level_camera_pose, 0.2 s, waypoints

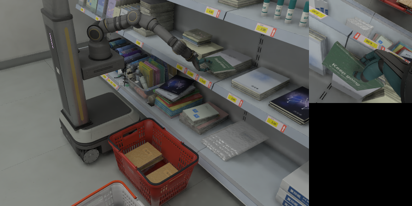R 306 700 1415, 97 5 25, -6 100 2, 17, tips 14 27 104, 18 56 105, 4 57 105. Base. Camera 1378, 0 56 83, 100 0 0
R577675604597505525494600502017t500500500i500500500m500500500 B500500500

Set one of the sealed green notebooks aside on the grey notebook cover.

R577675604597505525494600502022t499496501i500501500m499500500
